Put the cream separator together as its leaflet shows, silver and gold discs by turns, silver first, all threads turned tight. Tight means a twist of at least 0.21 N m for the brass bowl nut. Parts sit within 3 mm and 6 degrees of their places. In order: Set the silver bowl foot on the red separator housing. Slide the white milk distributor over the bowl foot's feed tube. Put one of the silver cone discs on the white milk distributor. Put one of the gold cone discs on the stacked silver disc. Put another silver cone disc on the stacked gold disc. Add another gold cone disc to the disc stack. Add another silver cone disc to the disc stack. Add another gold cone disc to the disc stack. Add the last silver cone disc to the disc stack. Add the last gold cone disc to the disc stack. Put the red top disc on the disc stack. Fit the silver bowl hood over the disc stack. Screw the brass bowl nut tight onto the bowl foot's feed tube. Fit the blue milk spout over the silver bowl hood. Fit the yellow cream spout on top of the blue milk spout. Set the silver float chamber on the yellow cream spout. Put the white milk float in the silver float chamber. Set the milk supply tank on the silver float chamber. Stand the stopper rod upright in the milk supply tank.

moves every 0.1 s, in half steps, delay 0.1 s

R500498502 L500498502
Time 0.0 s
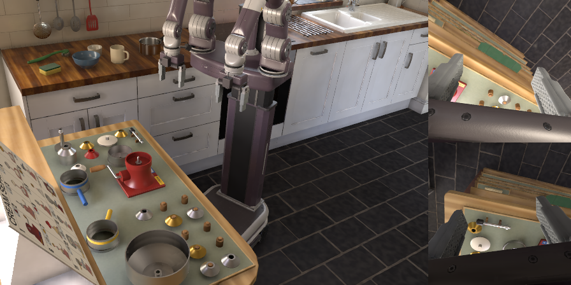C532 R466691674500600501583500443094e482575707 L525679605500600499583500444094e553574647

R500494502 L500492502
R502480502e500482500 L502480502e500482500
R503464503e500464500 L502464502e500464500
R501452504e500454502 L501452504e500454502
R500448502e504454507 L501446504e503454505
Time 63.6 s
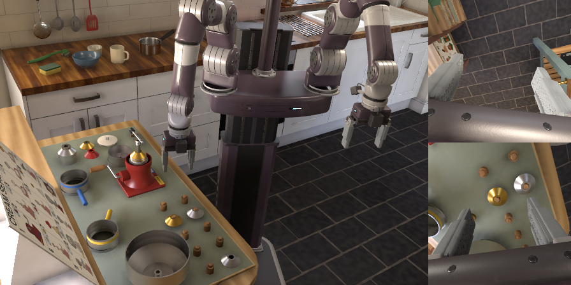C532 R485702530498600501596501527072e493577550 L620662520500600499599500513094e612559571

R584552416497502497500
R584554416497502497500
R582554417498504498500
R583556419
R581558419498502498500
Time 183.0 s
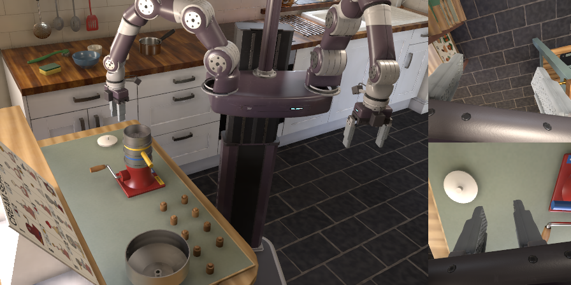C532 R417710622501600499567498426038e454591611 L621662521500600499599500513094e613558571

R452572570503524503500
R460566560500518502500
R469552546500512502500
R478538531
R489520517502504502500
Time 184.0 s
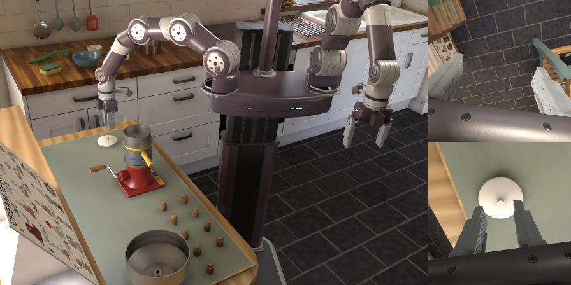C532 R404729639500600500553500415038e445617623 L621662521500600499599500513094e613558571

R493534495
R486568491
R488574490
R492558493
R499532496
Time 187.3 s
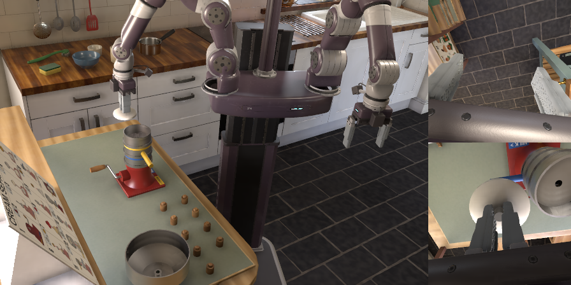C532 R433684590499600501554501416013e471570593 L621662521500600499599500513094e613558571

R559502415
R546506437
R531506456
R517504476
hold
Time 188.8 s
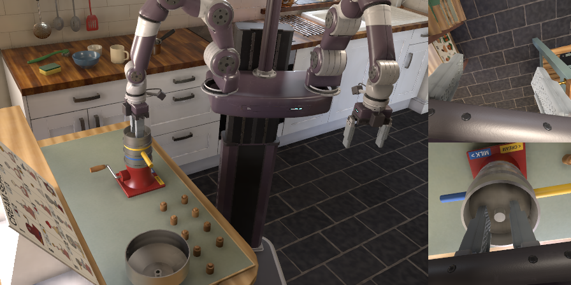C532 R445696573501600500554499416030e471574581 L621662520500600499599500513094e613558571

hold
hold
hold
R500484502
R502468502500496500500
R508448507500470502500
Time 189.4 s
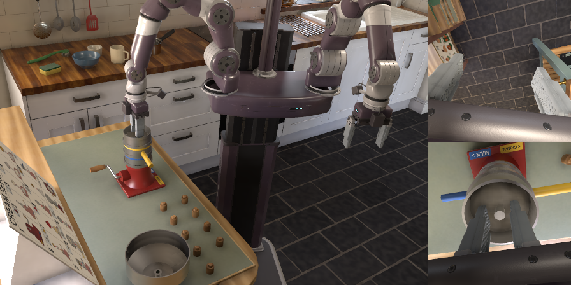C532 R445694573500600500554499416030e472574581 L621662520500600499599500513094e613558571

R513434514500442502496
R518436519500420500500
R523446520502406500500
R524456524502400500500
R524462524502402500500
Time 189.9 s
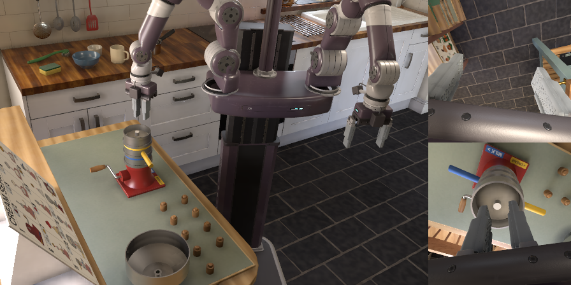C532 R449679576499600500594501466026e484564586 L621662521500600499599500513094e613558571

R526464527502400500500e536472517 Le500502500
R531466528502404500500e534472515
R533472530500412498500e530474514 Le500498498
R532478532500426500500e527478512 Le500502500
R529488530502444500500
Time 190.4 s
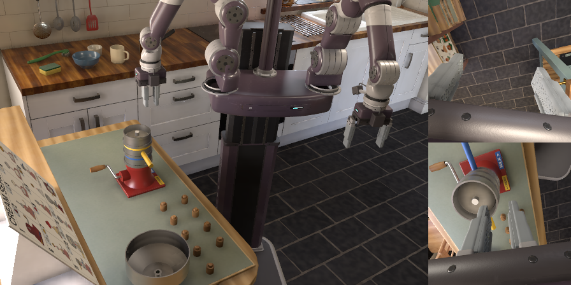C532 R457671583500600499587500549026e494556590 L621662520500600499599500513094e613558571

R526494525502462500500
R515496513500480500500
R505498505
hold
hold
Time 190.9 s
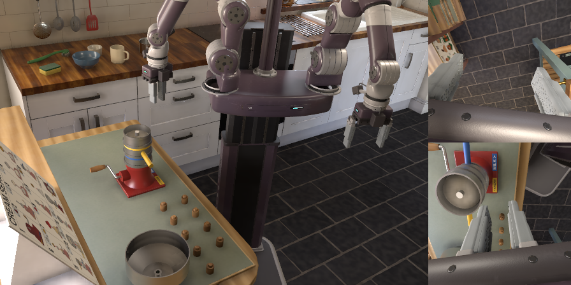C532 R461670587500600499573501569026e499554592 L621662521500600499599500513094e613558571

R511500465502500498500
R521504426
R529512398
R534518382
R535524378
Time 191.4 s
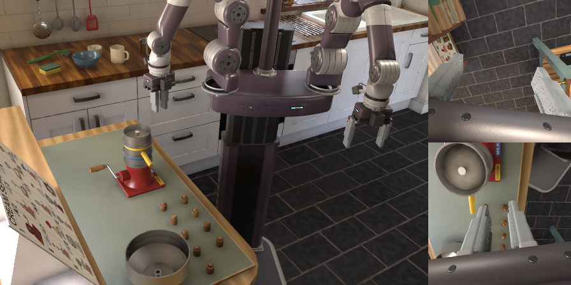C532 R465671571501600501573499569026e499555588 L621662521500600499599500513094e613558571

R533530380
R534534382
R534538384
R535542386
R534546384
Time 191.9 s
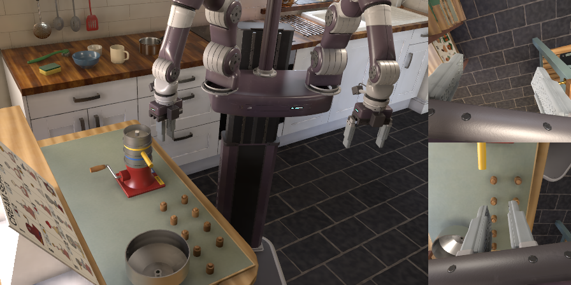C532 R473681540500600502573499569026e494561568 L621662520500600499599500513094e613558571

R535548386
R533550388
R531552391
R532554393
R532556395
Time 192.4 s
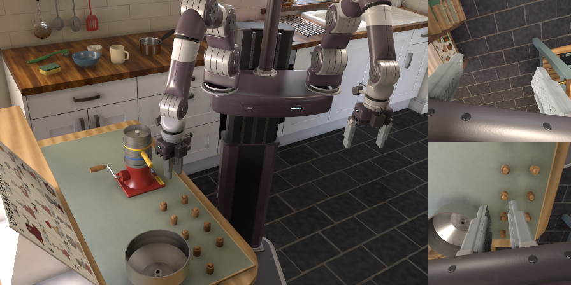C532 R481694510500600502573499569026e494575545 L621662520500600499599500513094e613558571

R530558395
R528554404
R525546419
R519534438
R513524458
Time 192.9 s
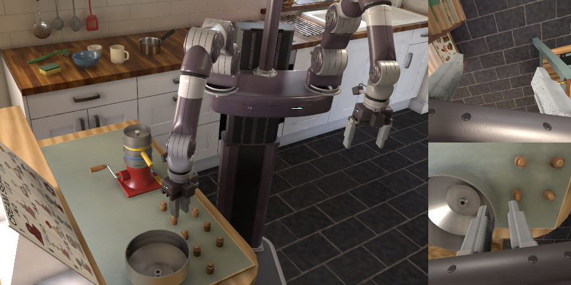C532 R488709485500600502573499569026e498595527 L621662520500600499599500513094e613558572

R508512480
R503502495
hold
hold
R503526493498500500500
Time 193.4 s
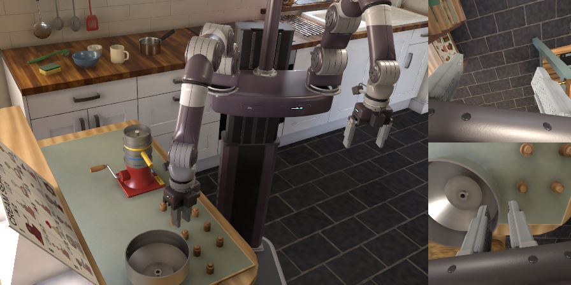C532 R490711481500600501573499569026e499600524 L621662520500600499599500513094e613558572

R505552487
R505560485
R503556487
R503548495
R502538500
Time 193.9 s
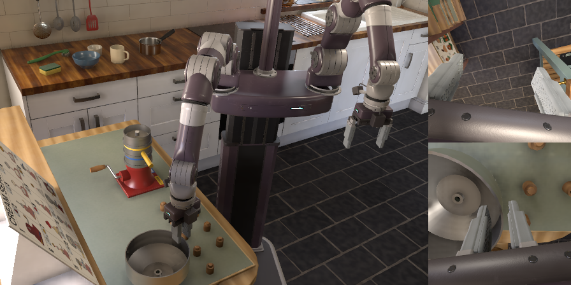C532 R490725477500600501573499569026e499611520 L621662520500600499599500513094e613558572

R500520502
hold
hold
R500498502498498500474
hold
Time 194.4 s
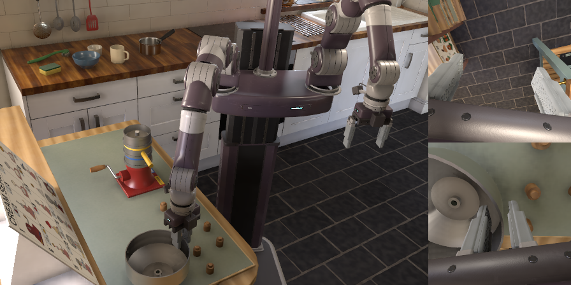C532 R490728477500600500573500569026e499616519 L621662520500600499599500513094e613558572

R501498504500500500500
hold
hold
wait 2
R500484502
R500466502
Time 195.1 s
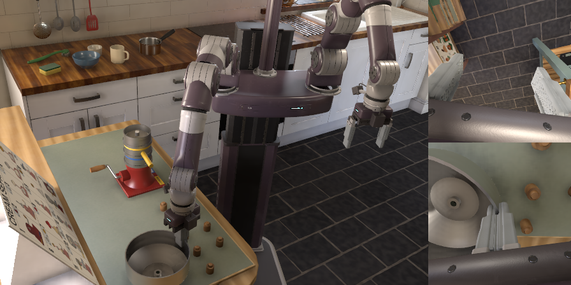C532 R490729477500600500572500569002e499616519 L621662520500600499599500513094e613558572

R499432504
R497402515
R490392541
R482396569
R477406591
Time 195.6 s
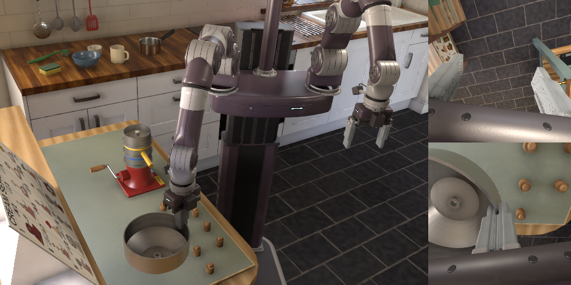C532 R489710481500600499572500569002e499599525 L621662520500600499599500513094e613558572

R473416600
R472426606
R470432609
R471438613
R470440617
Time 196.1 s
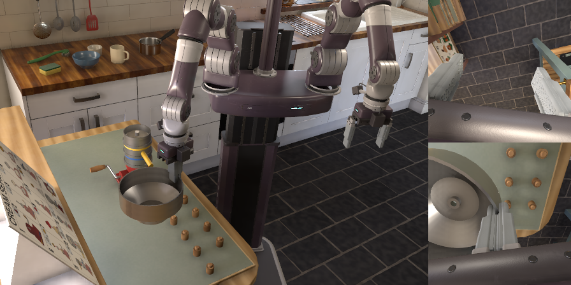C532 R482689506501600499572500569002e496574545 L621662520500600499599500513094e613558572

R469444619
R469450619
R469456619
R467460622
R466464626
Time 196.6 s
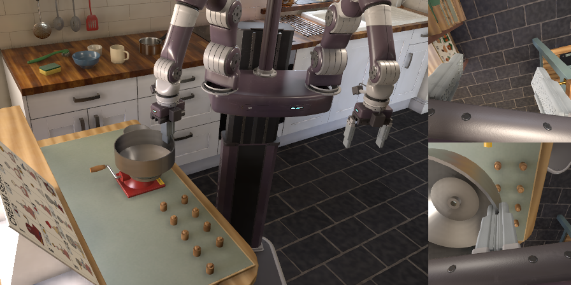C532 R474676537501600499572500569002e496560569 L621662520500600499599500513094e613558571

R466468626
R466476626
R468484626
R470492615
R473500600
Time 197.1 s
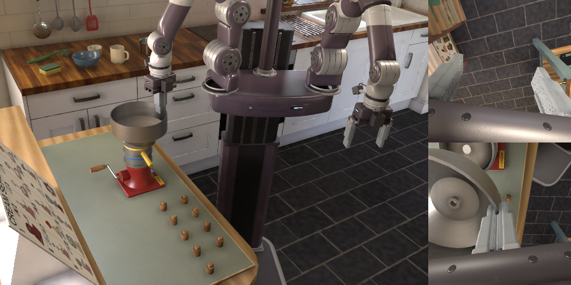C532 R465669570501600498572500569002e501555588 L621662521500600499599500513094e613558571

R480506578
R486508556
R492504530502500502500
hold
R500498502500500502500
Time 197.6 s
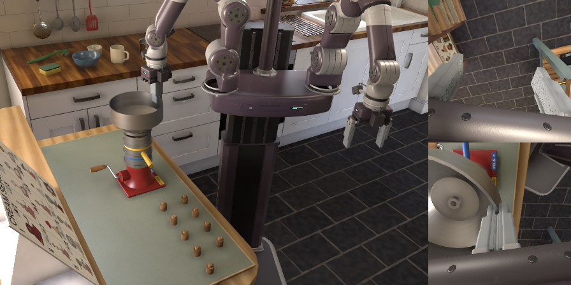C532 R460670587501600499573500569002e499555592 L621662521500600499599500513094e613558571

hold
hold
R502504502498500502500
R504510501
R504512501498500502500
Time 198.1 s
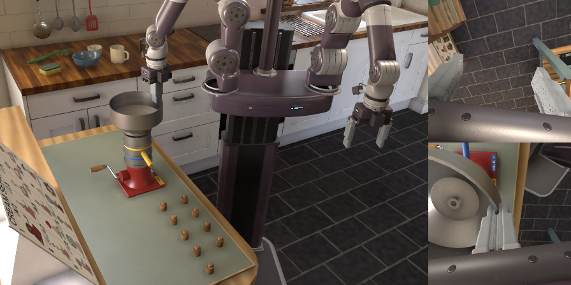C532 R460671588500600500573500569002e498555592 L621662521500600499599500513094e613558571

R502510502
hold
R500500502
R498500498
R495500495
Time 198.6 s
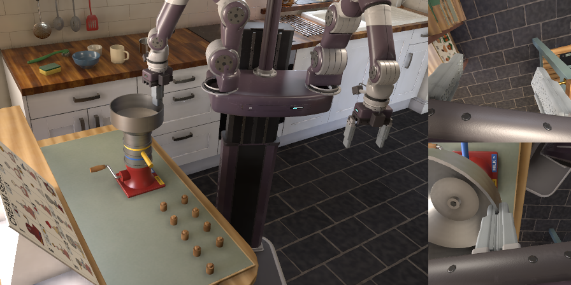C532 R461673588500600499572501569002e497556592 L621662521500600499599500513094e613558571

R498502498
R500502502
R502502502
hold
hold
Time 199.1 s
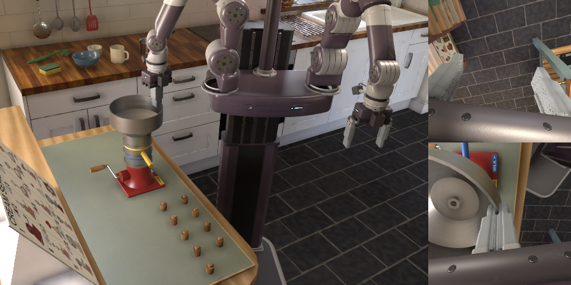C532 R460674587500600499573501569002e496556592 L621662520500600499599500513094e613558571

hold
R500498502500500500521
hold
hold
hold
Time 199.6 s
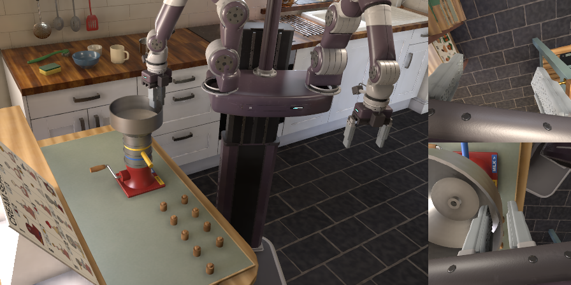C532 R460674587500600500573500569023e495556592 L621662521500600499599500513094e613558571

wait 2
R502486500
R502470502
R502458502
R502456502500500500520
R502468502
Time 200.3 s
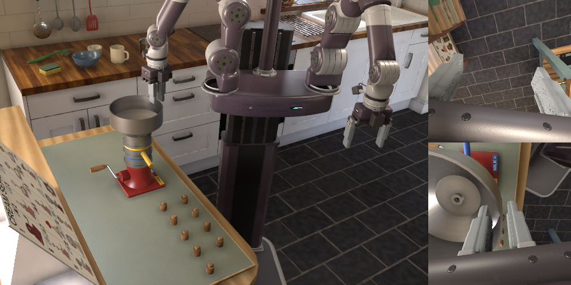C532 R461669587500600499573501569023e501554592 L621662521500600499599500513094e613558571

R500486502
R498496500
hold
hold
hold
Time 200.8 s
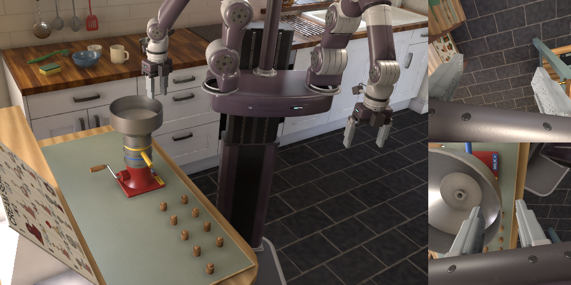C532 R460665587500600500573501569043e504553593 L621662521500600499599500513094e613558571

R502498502
B496499500
B488497500
B478494500
B470491500
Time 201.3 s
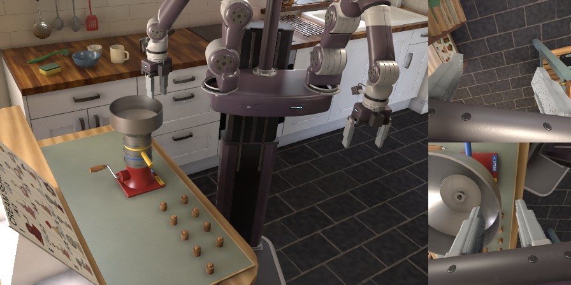C532 R460665589499600500572500569043e504553595 L620663522500600500599500513094e613558573

B462489500
B454487500
B448485501
B444484501
B439482500
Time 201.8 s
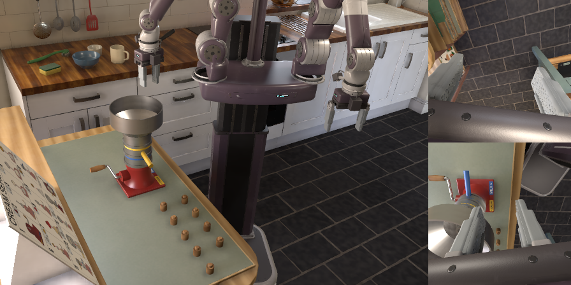C532 R450665613500600500572501569043e495553615 L610662546500600499599500513094e604558594

B435481500
B432481500
B432481500
B433481500
B435481501
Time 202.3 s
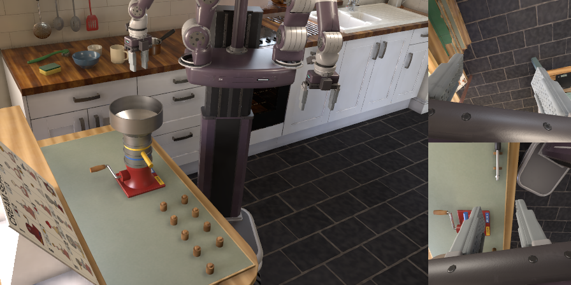C532 R435665647500600499572501569043e480553648 L595662580500600499599500513094e589558627

B437482501
B440483500
B446484500
B453486500
B459488500
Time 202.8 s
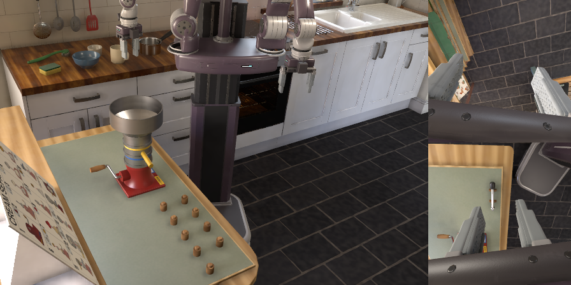C532 R421665677500600499572501569043e467553680 L582662611500600499599500514094e576558659

B467491500
B474493500
B483495500
hold
hold
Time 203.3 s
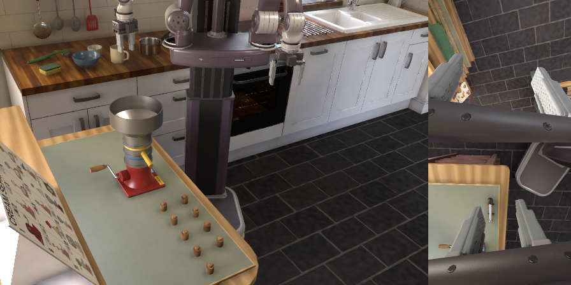C532 R415665691500600499572501569043e460553696 L576662625500600499599500514094e569558674

hold
hold
hold
hold
R506514478500526500500e482500492
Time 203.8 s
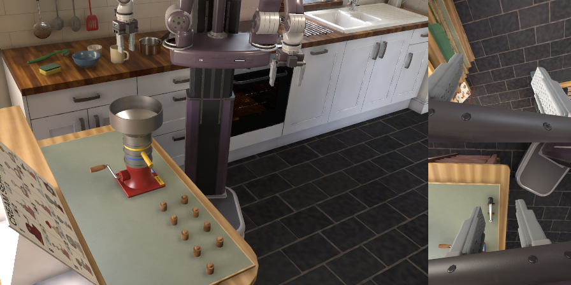C532 R416665690500600500572500569043e460553696 L576662623500600499599500514094e569558675

R511532448500554500500e465506479
R513548440500576500500e453514471
R511556446498590498500e448524468
R509556457498596500500e448528466
R509554467498596500500e449526464
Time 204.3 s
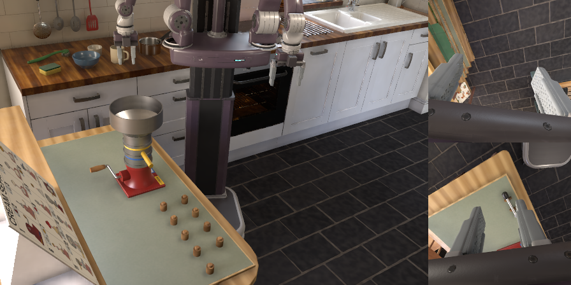C532 R418676678500600501599499516043e450556690 L576662624500600499599500514094e569558674

R508552472498596500500
R507550474498596500500
R507550476498598500500
R507550478498596500500
R507548478501596496500
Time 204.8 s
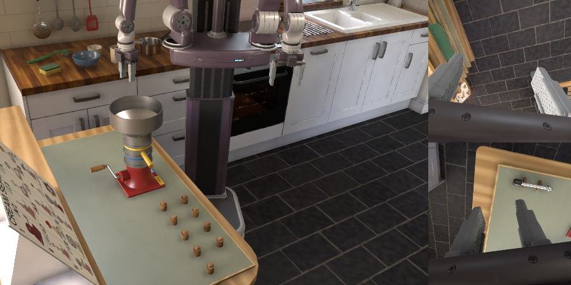C532 R420690671501600501574500433043e438564680 L576662624500600499599500514094e569558675

R510548479506594489500
R510548481506592480500
R512548481503592475500
R512548479498590470500
R513548477492588465500
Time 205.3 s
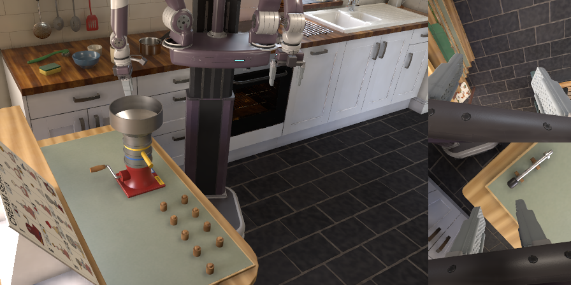C532 R423703665518598500496500400043e425577672 L576662624500600499599500514094e569558675

R512550473486586464500
R510554471480584465500
R506554472478576472500
R502550473477566478500
R503544477481548486500
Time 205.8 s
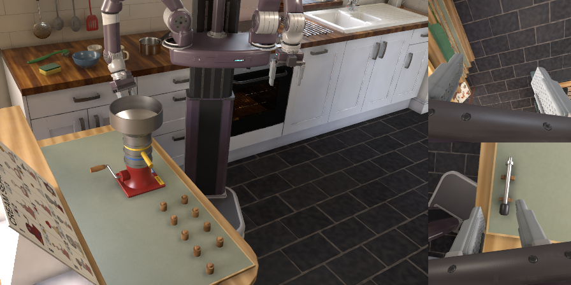C532 R425718657534587466428501430043e413597679 L576662624500600499599500514094e569558675

R502536483486534491500
R502520491491518498500
hold
hold
hold
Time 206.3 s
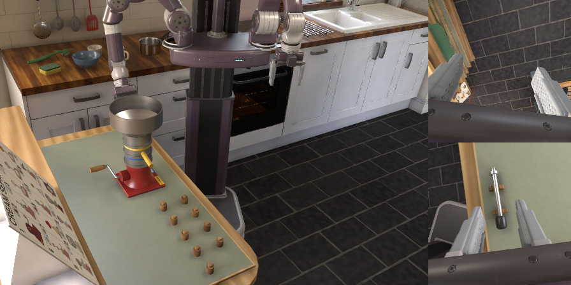C532 R425725654530582451415500447043e411608683 L576662624500600499599500514094e569558675

R502528508500500500488
R503560514
R503572516
R501570514
R502560510
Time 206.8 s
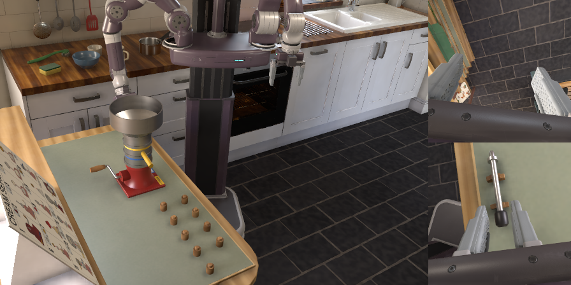C532 R425737656531582451415501447031e409618685 L576662624500600499599500514094e569558675

R503544503
R502522502
hold
hold
hold
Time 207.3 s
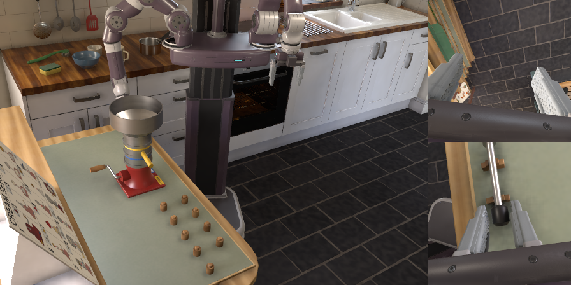C532 R426745657531582451415500447031e408628686 L576662624500600499599500514094e569558675

R500498502
R500498502500498500468
hold
R502496502
hold
hold
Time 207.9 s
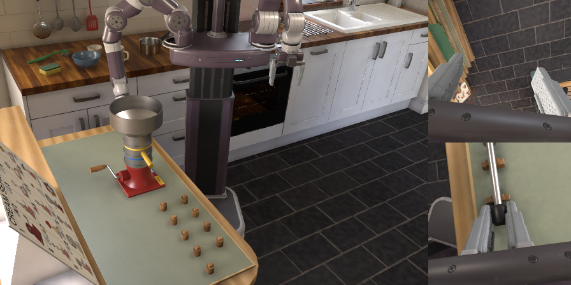C532 R425745657531582452416500446020e408628686 L576662624500600499599500514094e569558675

hold
R500496500
hold
R502494502
R502496502
hold
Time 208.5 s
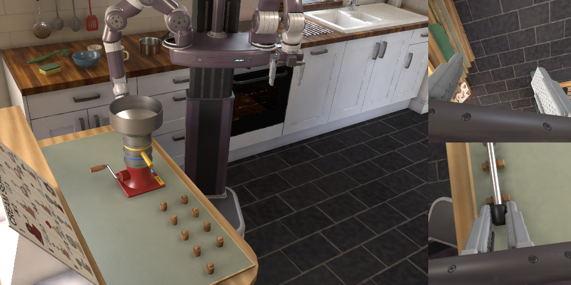C532 R425744657531582452416500446020e408628685 L576662624500600499599500514094e569558675

hold
hold
R502486502
R502468502
R503438497500492502500
R504410491503480503500
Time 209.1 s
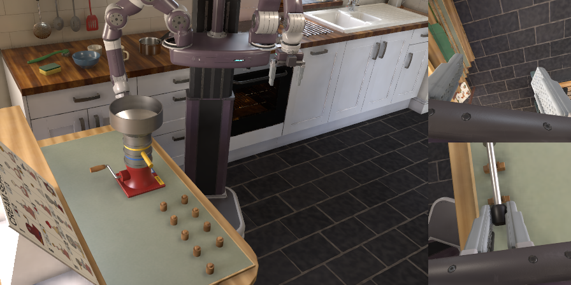C532 R425741657531582452415500447020e409624686 L576662624500600499599500514094e569558675

R508400480508458507500
R512400469512436510500
R514408462514422515500
R514416460512418518500
R512420461508418519500
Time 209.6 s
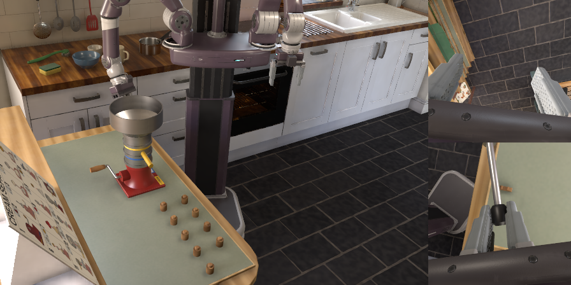C532 R427717651539589474446499416020e415597671 L576662624500600499599500514094e569558675

R514420460507418521500
R516420460503418522500
R517420457499418523500
R519418455494418522500
R518418453492418520500
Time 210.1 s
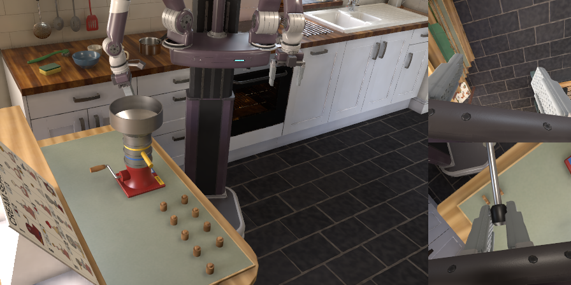C532 R430696640526596505519499402020e434577658 L576662624500600499599500514094e569558675

R520418453490418519500
R524418450485420518500
R530412442480424519500
R533406435475430518500
R536402429471442517500
